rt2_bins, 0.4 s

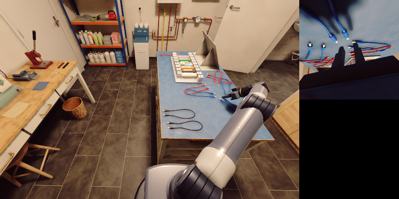R 644 -415 59, 52 29 -80, -51 86 -2, 25. Base. Camera 21 153 692, 68 1 -74, 2 -100 0

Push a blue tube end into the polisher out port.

0 128 128 122 128 128 128 197 128 128 128
